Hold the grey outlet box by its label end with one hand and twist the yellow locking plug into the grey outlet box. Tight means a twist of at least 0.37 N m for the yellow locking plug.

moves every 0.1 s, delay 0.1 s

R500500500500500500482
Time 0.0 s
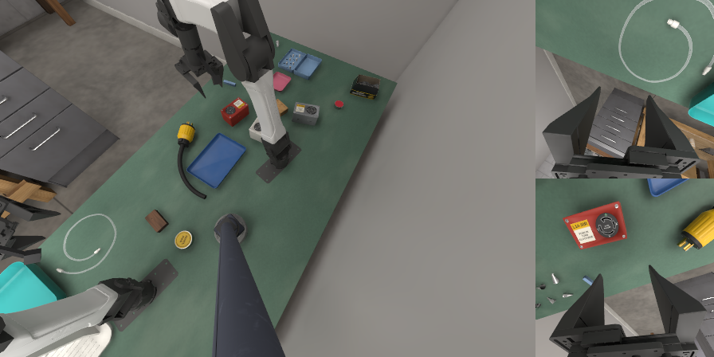C570 R446626383500600499431500427075 L347627262487590541448529419075

R494502491502505500500 L504497506503504503500
R486504478506512499500 L510492515508510507500
R479506466509518499500 L517487526514517511500
R475505462511520500500 L522484535518522514500
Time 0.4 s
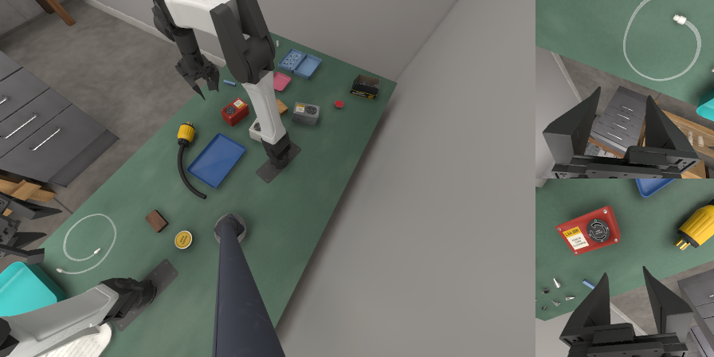C570 R443628378501600503425503434057 L349625265485587547441530425075

R475504462512521501500 L525483539521525516500
R476504464512520501500 L526482539521526517500
R477505464512520502500 L527482538521526517500
R478505464512520502500 L529481538521526517500
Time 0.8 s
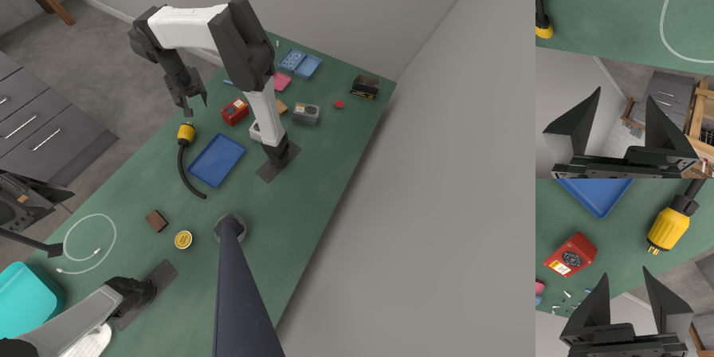C570 R434630364503598517410510457057 L358619280488568572415531457075

R478505463513520503500 L529481538522526517500
R478504463513520505500 L529480538522527517500
R480505464512518505500 L528481537521526517500
R482507467511517504500 L528481536520525517500
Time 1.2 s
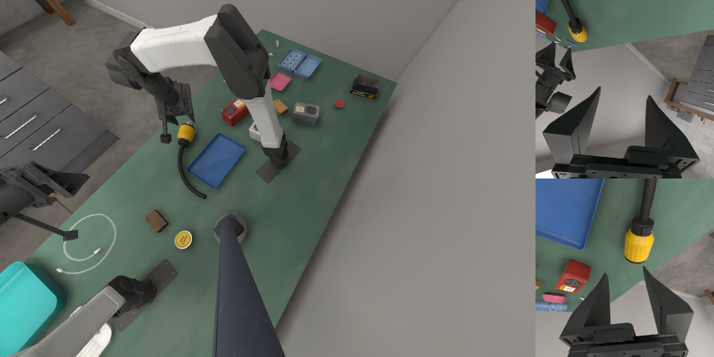C570 R425631351503595532402509482057 L368611294503545589402518495075

R484507471509514504500 L525484531518522515500
R485505475508513504500 L521487527516519512500
R486503477507511505500 L517491522512516510500
R486503479507510505500 L515493518510514508500
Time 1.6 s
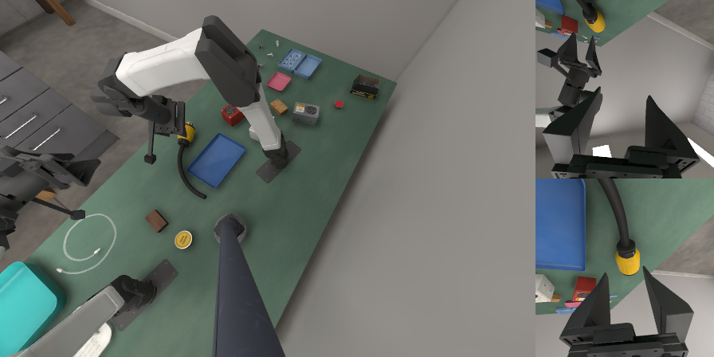C570 R419633340505591541400505501057 L376605305522526594403498523075

R490503484505507504500 L511496513507510506500
R494502491503504501500
hold
hold
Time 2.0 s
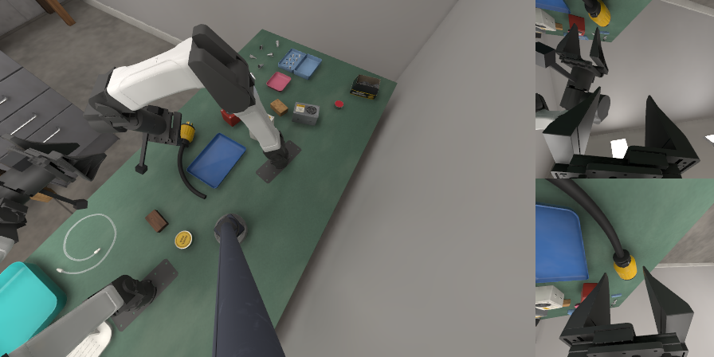C570 R416634335505589546400501509057 L380603309530520593406489532075

R500502502
R503514508500498495500
R506528514499495490500
R507537519499496490500
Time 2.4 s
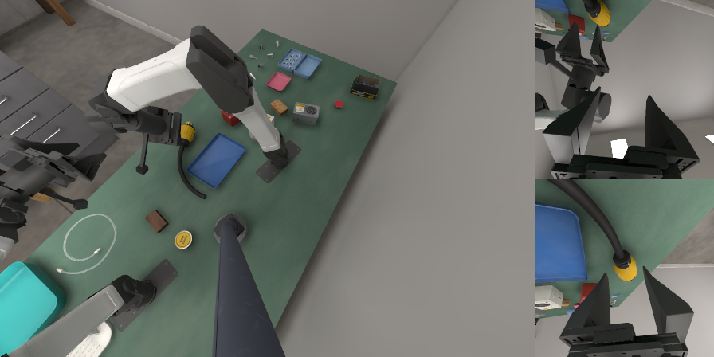C570 R416636337507589546400503508057 L380603309530520593406489532075

R506536518
R504530514
R502524510
R500516506
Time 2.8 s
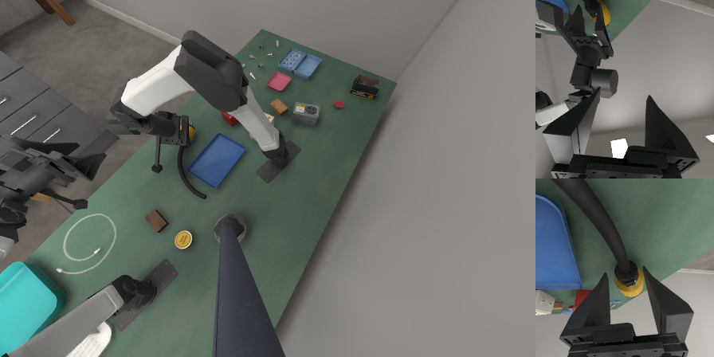C570 R418648343511588545401510505057 L380603309530520593406489532075

R501509503
hold
R502503502500500499460
R501502502500500499460
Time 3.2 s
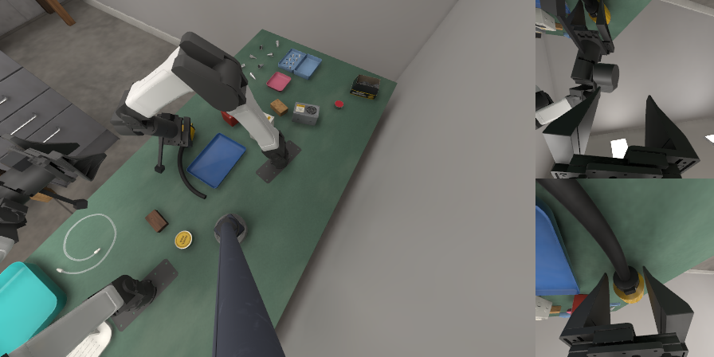C570 R417651343511589545401510505057 L380603309530520593406489532075

R502502501500500499460
R502502501500500499490
R502502502500500499490
R502502501500500499490
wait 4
R501485501496501502500
R499467500492503507500
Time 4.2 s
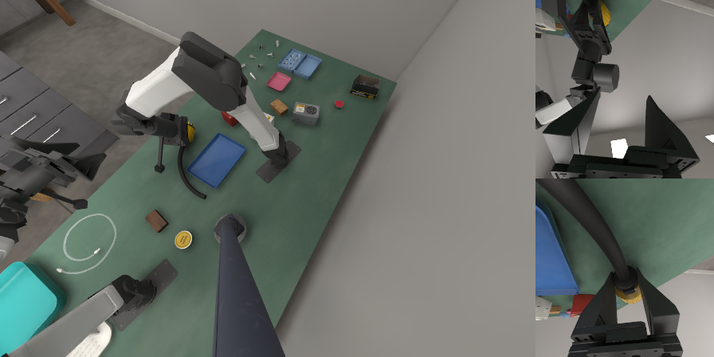C570 R417650344511589545401510506037 L380603309530520593406489532075

R494446498485506514500
R486431496479507520500 L503500503501502501500
R480426493475508523500 L511496514504505503500
R477428490473508524500 L519492526507509505500
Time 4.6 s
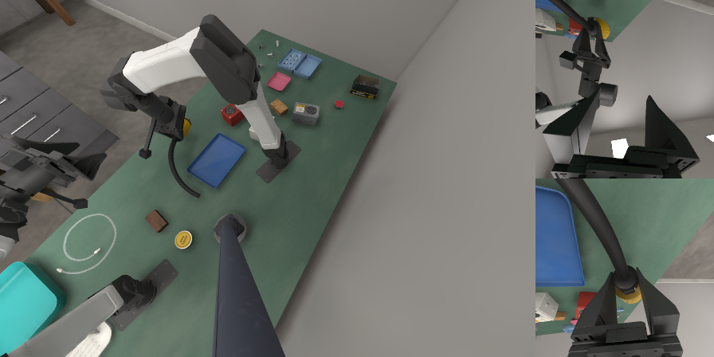C570 R416635342501597523401498513037 L380603310531520593406488533075

R477431487472507522500 L524488533510511506500
R476431487472507522500 L524486534511511506500
R476429487472507523500 L522487531510510506500
R476429487473507523500 L520489526508508505500
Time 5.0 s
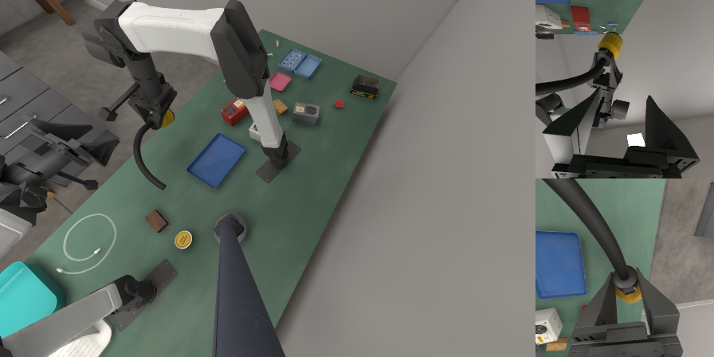C570 R408613338478597489406482527037 L389600321542511590413478543075

R479435488476506521500 L513493517505505504500
R481441489480505520500
R485449489484503518500 L501499503501501501500
R487456490487502516500
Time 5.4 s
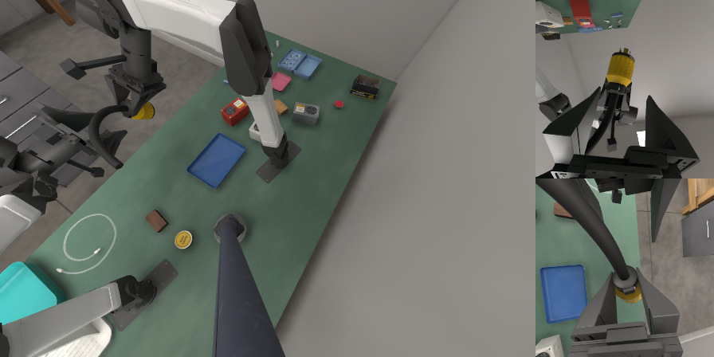C570 R401596334458585467413473541037 L393598326546508588416472547075

R491466493491501512500
R494474496
hold
hold
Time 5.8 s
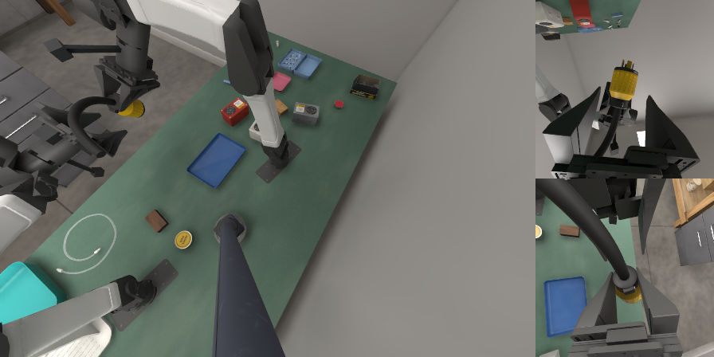C570 R399590333452579461416471545037 L393598326547508588416472547075

hold
L508497515505499501500
L515496529509499501500
L519498534
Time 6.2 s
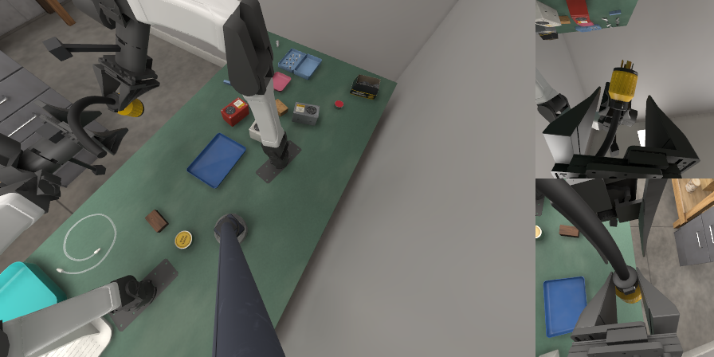C570 R399590333452579461416471545037 L394597329546505589416470545075

L517500531503499500500
L514498525
L511497520
L506498513
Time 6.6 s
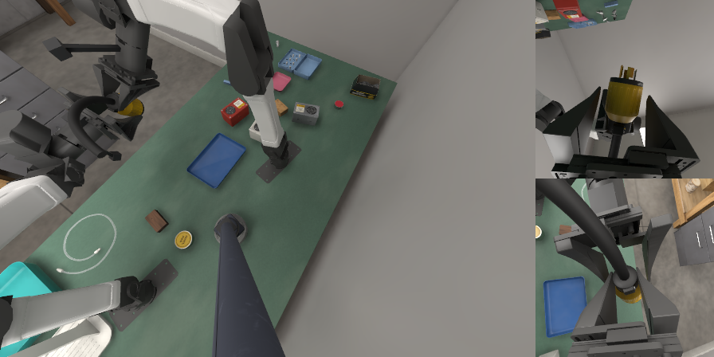C570 R399590333452579461416471545037 L400597340545502589416468543075

hold
hold
L501499502500500500460
L501499502500500500460
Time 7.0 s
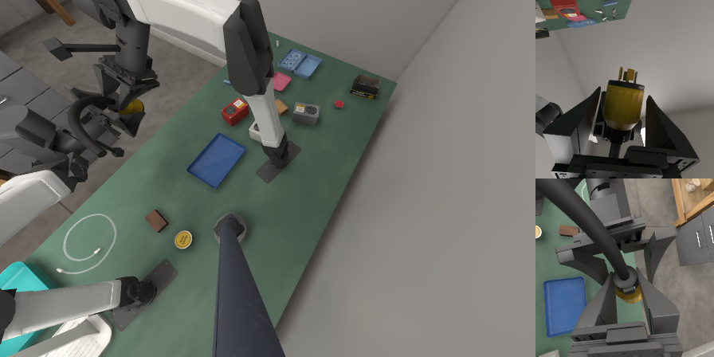C570 R399590333452579461416471545037 L401597342545502589416467543071

L500500502500500500460
L500500502500500500490
L501500502500500500490
L500500502500500500490
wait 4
R497483497498500507510 L500500502
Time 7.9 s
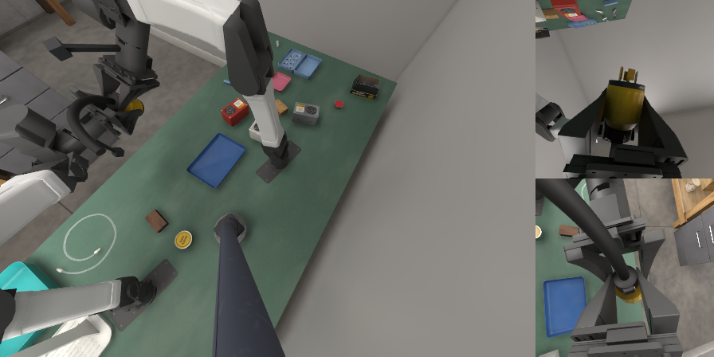C570 R399590333452579461416471545037 L401597342545502589416468543054

R497483497498500507506
L501498502501500500500
hold
R505488505498500503500
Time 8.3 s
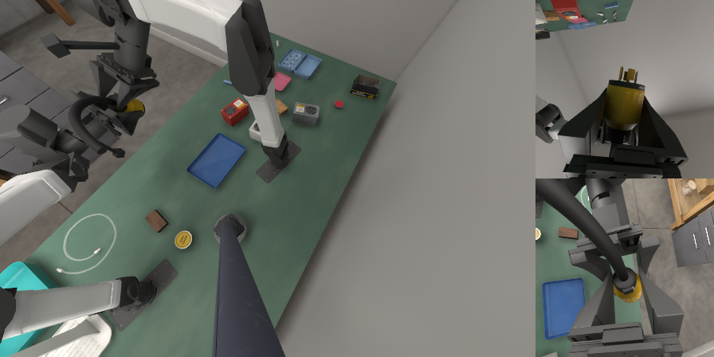C570 R399588333450577461416469545043 L401598342545503589416469544054

R517486520500502501500
R533491536503508497532
R545500546507517493500
R552511547509523490500
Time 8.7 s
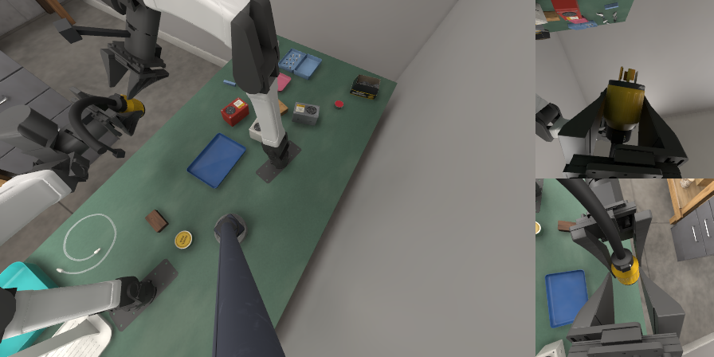C570 R406586342450579466419470551056 L401598342545503589416469544054

R555519544508525490500
R557524542506526490500
R558525541505527490500
R559525539504526490500
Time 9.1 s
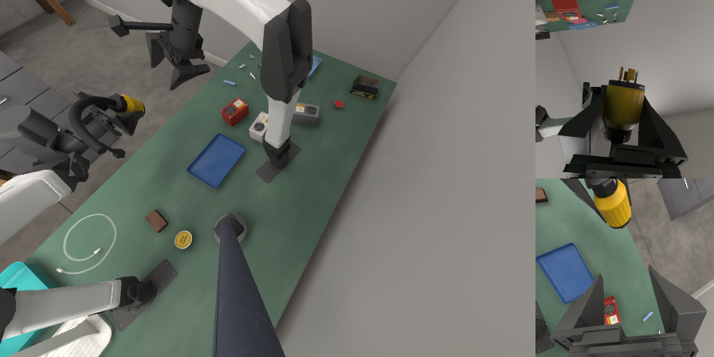C570 R426594359453588491436473572075 L401599342545503589416469544054

R559524537503525489500
R561526534501524487500
R563526532500523485500
R565528529498522483500
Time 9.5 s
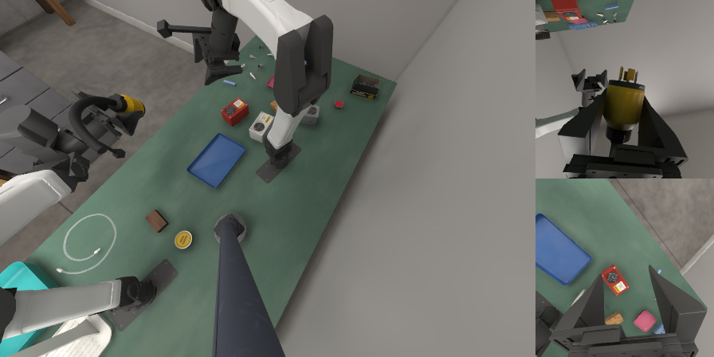C570 R448603373467594508459478588075 L401599342545503589416469544054

R565529526497520481500
R566529524497518478500
R566528522496516476500
R568528519495515474500
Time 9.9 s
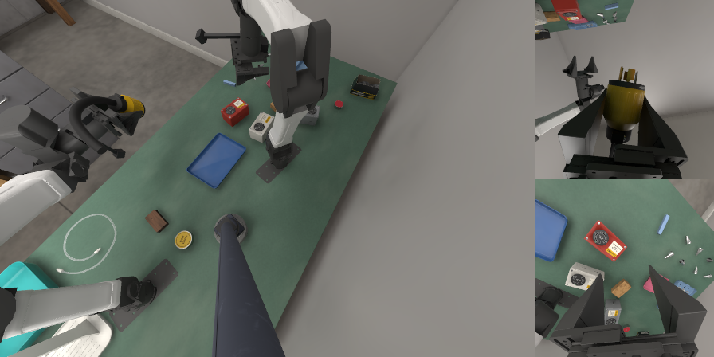C570 R472613383494599511479488597075 L401599342545503589416469544054

R571528516495514473500
R573527509495513472500
R573526501495512472500
R571524492494511473500
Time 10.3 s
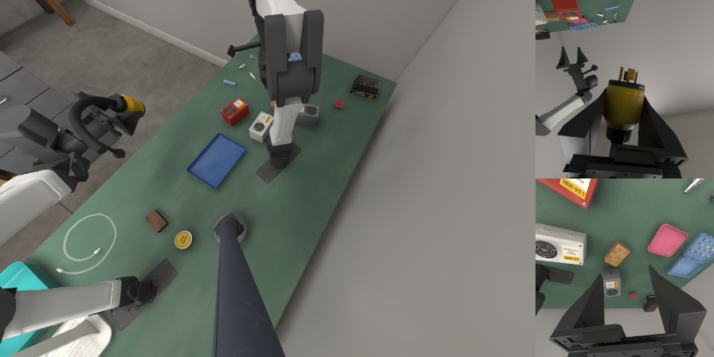C570 R498623388530595502496499600075 L401599342545503589416469544054

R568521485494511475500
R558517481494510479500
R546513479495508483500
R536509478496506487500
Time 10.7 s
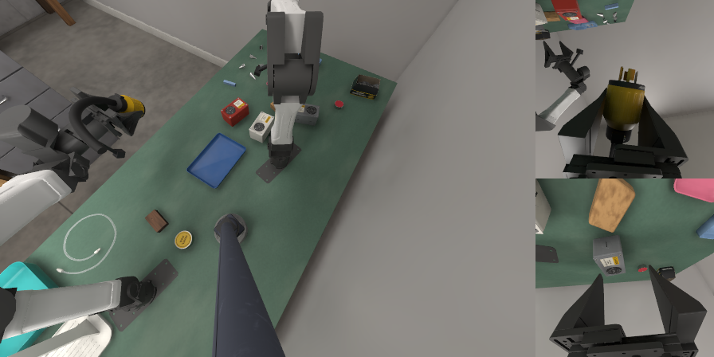C570 R521630382557582489511506599075 L401599342545503589416469544054

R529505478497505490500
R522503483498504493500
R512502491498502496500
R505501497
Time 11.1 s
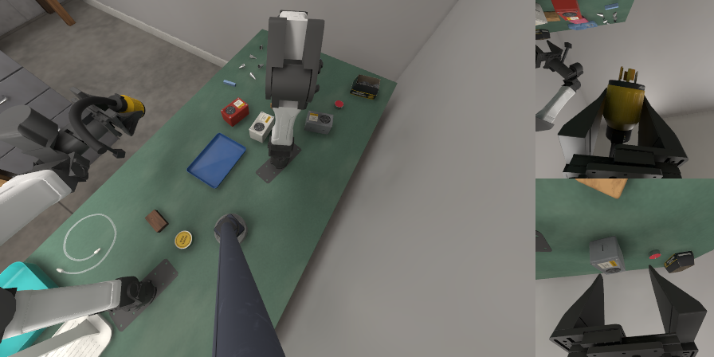C570 R531632375565574481519509598075 L401599342545504589416469544054

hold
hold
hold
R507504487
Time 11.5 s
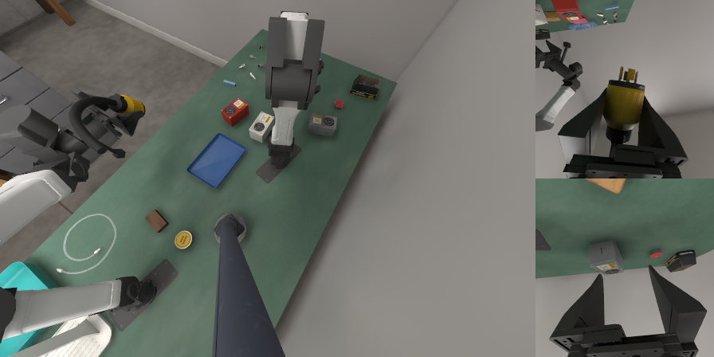C570 R531632374565573480519509598075 L401599342545504589416469544054

R513507473498499499500
R517509464
R516508468498499500500
R510505479
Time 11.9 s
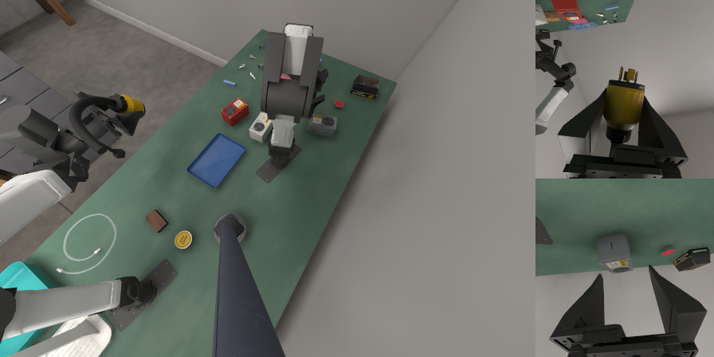C570 R535635365566572479519511598075 L401599342545504589416469544054

hold
R501501498499499500500
hold
R502503499
R506514499
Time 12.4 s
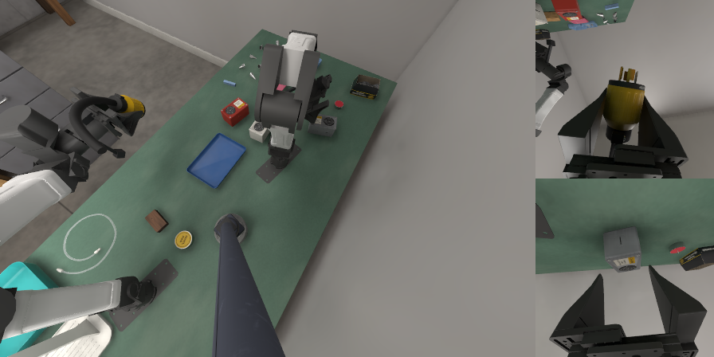C570 R537635361566572479518512598075 L401599342545504589416469544054

R509525498
R511529497
R512526497
R511521498
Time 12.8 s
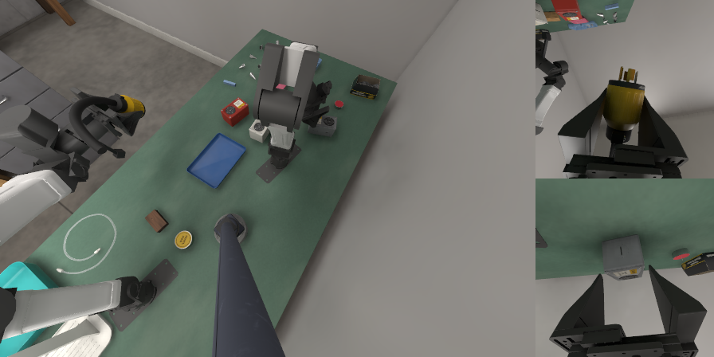C570 R539642361566572479518512598075 L401599342545504589416469544054

R509517498
R505511498499501500500
hold
hold
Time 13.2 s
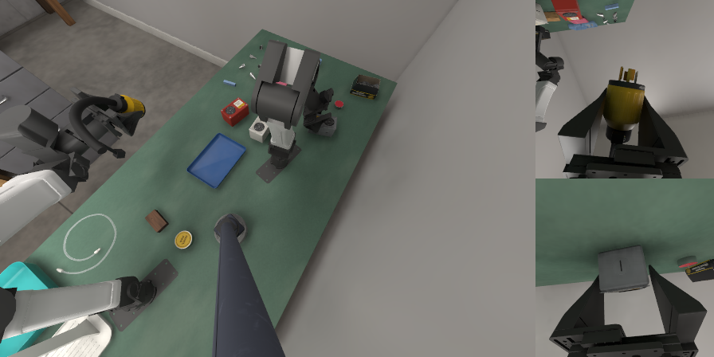C570 R543649360566572479518512598075 L401599342545504589416469544054

R501501500500500500460
R501501500500500500460
R500501499500500500460
R500501499500500500490
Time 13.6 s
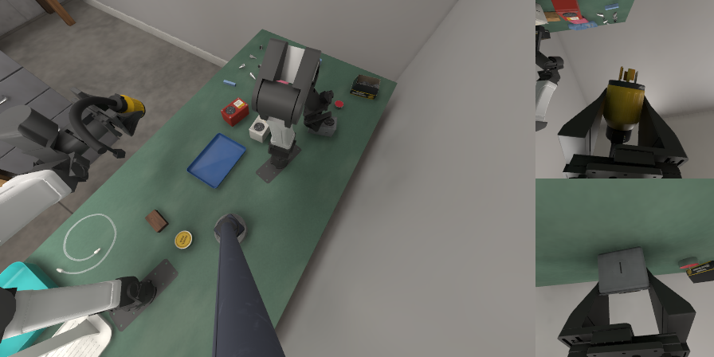C570 R543649360566572478519512597060 L401599342545504589416469544054

R501501499500500500490
R500501499500500500490
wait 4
R499478503500497501500 L490494492501500502500
R495456508499493502500 L479494483500500504500
R488443521499484504500 L471492476500500505500
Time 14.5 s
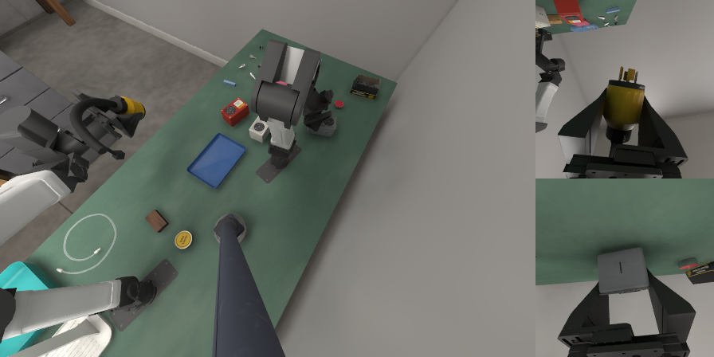C570 R541646360564574478516515598060 L399601340545507589416470545054

R480446536500475507500 L468485474502500505500
R470457543500469510500 L469482473503500506500
R462465543498468510500 L470482473504500506500
R457470540497468510500 L471486474503501505500
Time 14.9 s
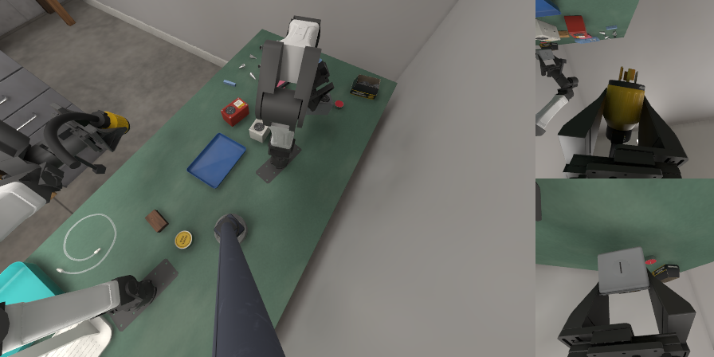C570 R532630372558582496482517597060 L387603330544515589417469546054

R453473538497467510500 L471491474502501503500
R451476535498467509500 L472493475501501503500
R447479531499467509500 L474493476501501503500
R442482525499467508500 L477491479502501503500
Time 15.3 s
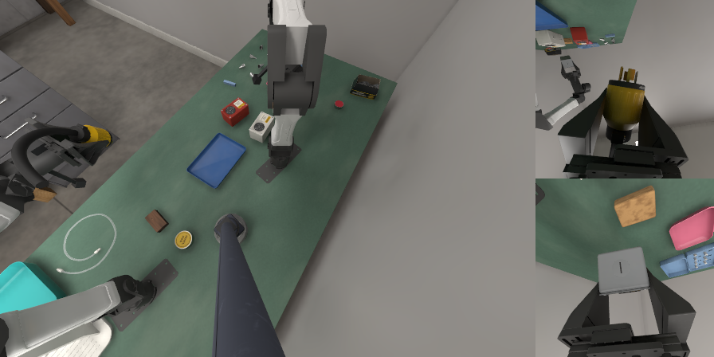C570 R514622385543590512441517579060 L377606320543519588417470547054

R440484519499467508500 L480489483503502503500
R438486514500467508500 L482487486504502503500
R437487509501466508500 L483487487504502503500
R438490503501466508500 L483490488503501502500
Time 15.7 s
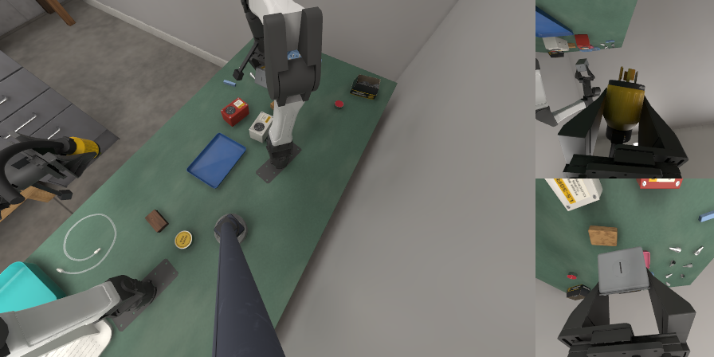C570 R491619390523595523411511545060 L369608313543522588417472548054

R439492498501466508500 L485492489
R440493494502466508500 L490492494503502501500
R439493491503466509500
R439494487503465509500
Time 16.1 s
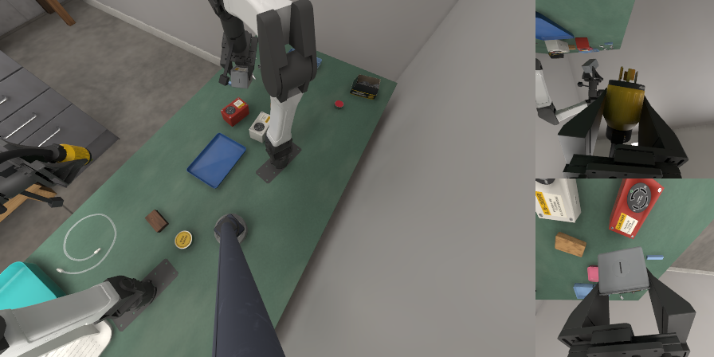C570 R470619388504597525400503502060 L364610309542523588416473548054

R439496484503465510500
R441498481504465510500
R441498478504466510500
R442498475505465511500
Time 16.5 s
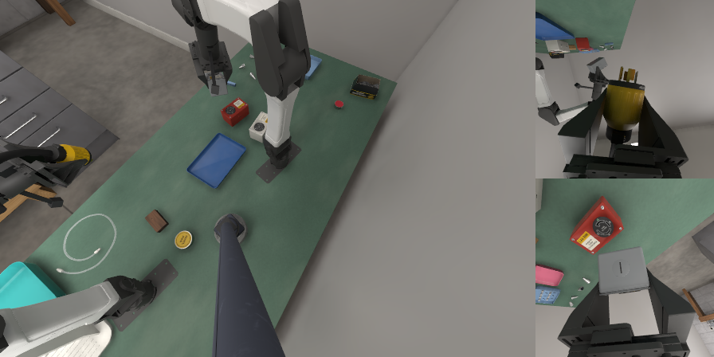C570 R449620380483596521410494458060 L364610309542523587416473548054

R443498472504465511500
R445498471504465512500
R445500470504465512500
R445501468504465513500
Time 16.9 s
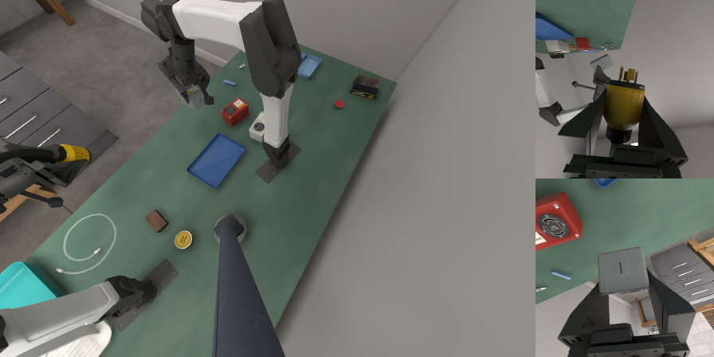C570 R431623368467594511438487423060 L364610309542523587416473548054

R445501466504465514500
R446501464504465515500
R447500463504465516500
R447499462504465517500
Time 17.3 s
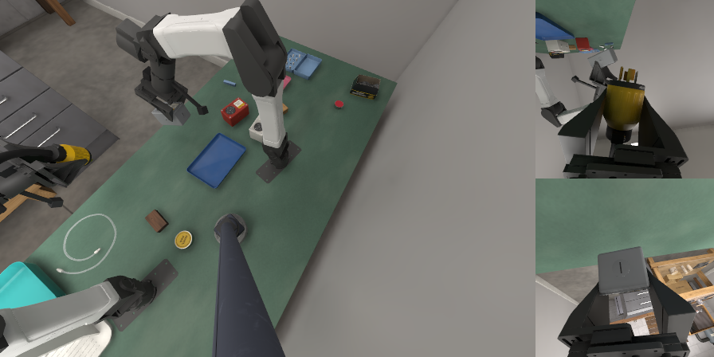C570 R415627355456590495479484403060 L364610309542523587416473548054

R447498460503465517500
R446498459503465518500
R446498459502465519500
R448499460501466519500
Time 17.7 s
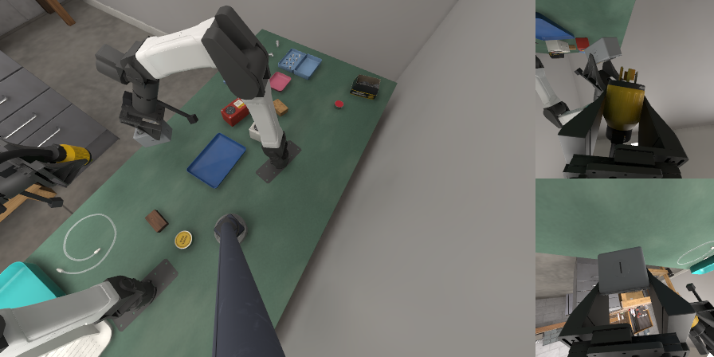C570 R400632340452584476524486404060 L364610309542523587416473548054

R452500462501469519500
R458500468501474518500
R466500476500478516500
R473500484500482514500
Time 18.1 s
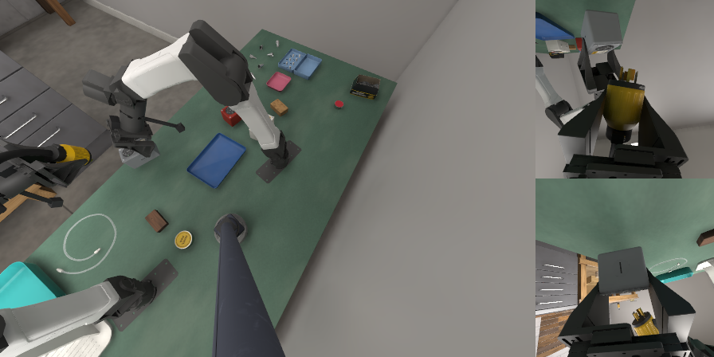C570 R389638327454578458559492419060 L364610309542523587416473548054

R478500490499485513500
R481495494499490512500
hold
R486485497499497509500
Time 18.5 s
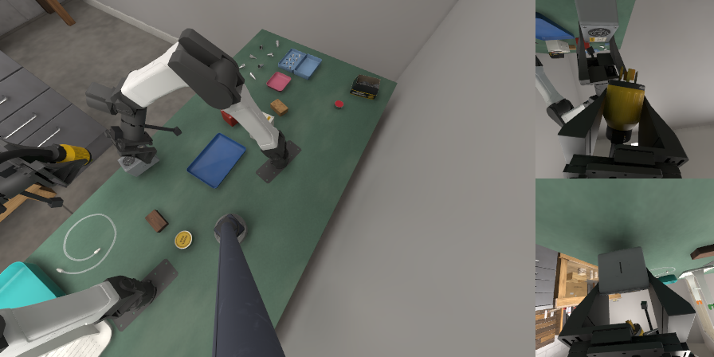C570 R385643325456576451571496430060 L364610309542523587416473548054

R487484498
hold
R486485496498497508500 L502488503504502502500
R481491494497494510500 L509494508499503501500
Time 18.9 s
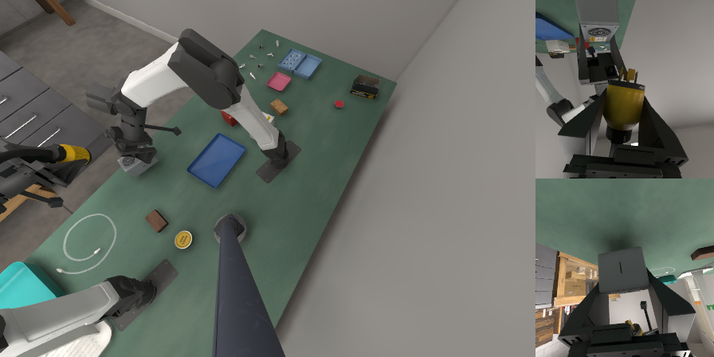C570 R385643325456576451571496430060 L364610309543523587416473548054

R477496491497491511500 L516501513493503499500
R478498492497492511500 L521505516491503498500
R482495497 L520505516492503499500
R484492496 L517503514493502499500
